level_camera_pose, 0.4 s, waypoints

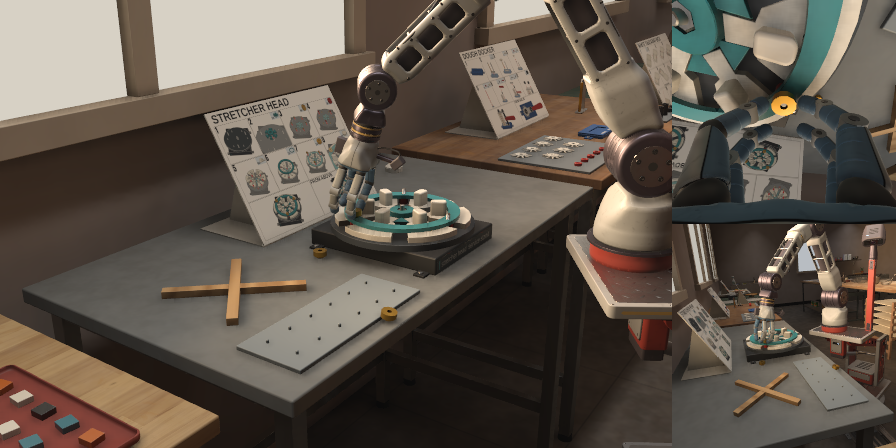R 15 491 1466, -23 97 9, -37 0 -93, 31, tips 18 -23 146, 18 24 146, -18 23 147, -18 -23 147. Base. Camera 584, -1 34 94, 100 2 0
R504623616477597509463500407031t500500500i500500500m500500500r500500500 B500500500

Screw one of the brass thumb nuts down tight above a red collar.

R504623616477597509464500407023t500502500i500495500m500493500r500506500
